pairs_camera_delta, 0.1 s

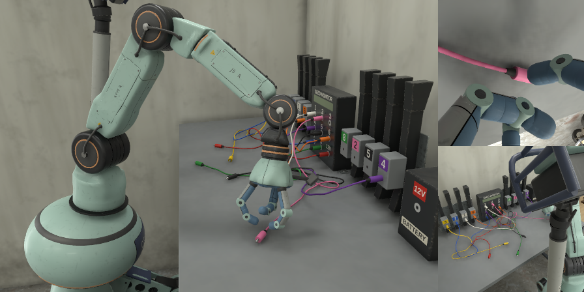R 103 176 761, -13 99 3, -50 -4 -86, 35, tips 0 29 102, 21 12 132, -21 12 132. Base. Camera 447, -6 -94 -33

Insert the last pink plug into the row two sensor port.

position x=+1 y=+14 z=+7 rotation rx=+0.4 ry=+0.4 rz=+0.1 grip=-1 thumb thumb_x=+0 thumb_y=+0 thumb_z=+0 index index_x=+0 index_y=+0 index_z=+0 middle middle_x=+0 middle_y=+0 middle_z=+0 | base forward=+0 left=+0 turn_left=+0.0
